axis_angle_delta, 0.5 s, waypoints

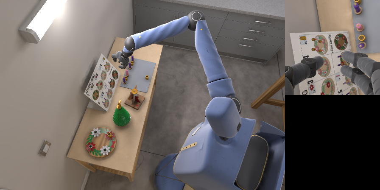R 921 -331 324, 47 -9 -88, -88 -6 -46, 34, tips 0 -29 176, 15 27 178, -15 27 178. Base. Camera 244 424 1576, 25 -42 -87, -85 -52 1

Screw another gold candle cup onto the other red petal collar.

position: -3.0 -7.0 -17.7; rotation: -0.55 -0.13 0.82 27.9; gripper: 3.4; index: 0.0 0.0 0.0; middle: 0.0 0.0 0.0
base: 0.0 0.0 0.0
